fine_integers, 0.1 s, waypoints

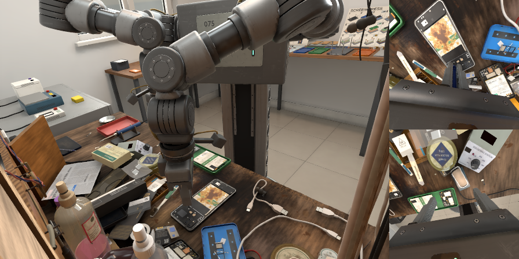R 371 -140 92, 0 0 -100, -41 -91 0, 88. L 572 8 45, 0 0 -100, 93 37 0, 8. Base. Camera 912 215 425, -80 -39 -47, -38 92 -11
37064,-13965,9190,-30718,6537,7,8815,57165,810,4462,-17656,-25919,-4,831,0,0,0

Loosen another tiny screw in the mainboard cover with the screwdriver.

37074,-13930,9229,-30755,6333,27,8815,57148,787,4500,-23672,-20556,-15,20,9,0,6
